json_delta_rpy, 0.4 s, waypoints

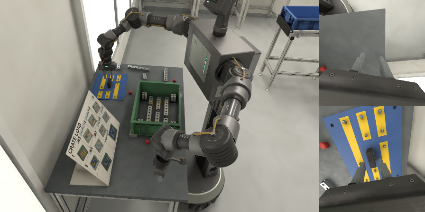R 569 -468 84, 0 0 -100, 96 -27 0, 38. L 420 390 111, 0 1 -100, 61 80 0, 40. Base. Camera 635 927 1096, -23 -69 -68, -96 27 5

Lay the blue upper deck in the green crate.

{"right": {"position": {"x": -0.7, "y": 1.7, "z": -50.6}, "rotation": {"roll": -0.1, "pitch": 0.5, "yaw": -0.1}}, "left": {"position": {"x": 0.4, "y": 0.4, "z": 0.3}}, "base": {"forward": -0.2, "left": 0.0, "turn_left": 0.0}}
